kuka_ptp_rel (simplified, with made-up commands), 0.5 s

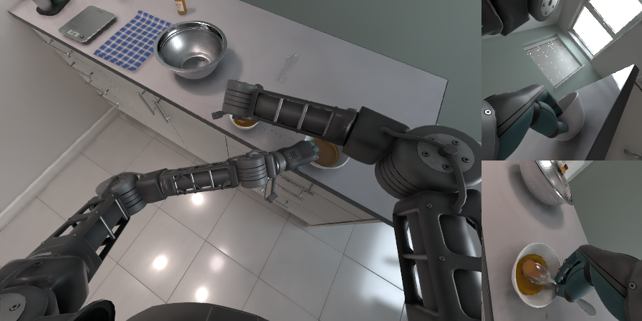R joints 90 5 -103 78 -130 80 -119, 608 29 968, 6 -39 -92, 98 20 -2, 2, tips 15 37 124, 23 55 125, 6 54 125, -10 43 56. L joints 39 21 -68 110 12 -36 31, 469 -157 960, 37 -45 -81, -43 69 -58, 0, tips 15 -40 125, 20 -55 125, 5 -54 125, -12 -57 121. Torso joints 365. Base. Camera 215 11 1503, 36 7 -93, 20 -98 0

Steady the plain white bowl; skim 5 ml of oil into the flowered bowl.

R: PTP_REL {A1 -0.09, A2 -0.39, A3 -0.15, A4 -0.42, A5 0.00, A6 0.15, A7 -0.11}
R: GRIP(0.2)
L: GRIP(0.5)
L: SET_ring({ring_x 0.4, ring_y -0.9, ring_z -0.2})
